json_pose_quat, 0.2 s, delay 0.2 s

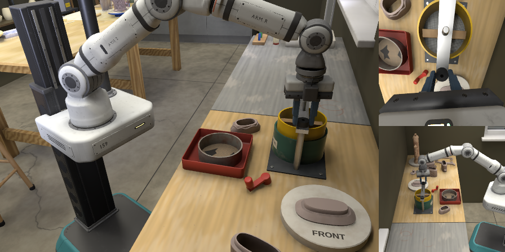R 695 270 171, 0 0 -100, 85 53 0, 31. Base. Camera 960 -452 594, -60 62 -51, 75 66 -6
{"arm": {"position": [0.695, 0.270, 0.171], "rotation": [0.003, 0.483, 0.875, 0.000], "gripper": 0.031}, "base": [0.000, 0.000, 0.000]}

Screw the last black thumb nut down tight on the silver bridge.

{"arm": {"position": [0.696, 0.269, 0.171], "rotation": [0.002, 0.840, 0.543, 0.001], "gripper": 0.023}}
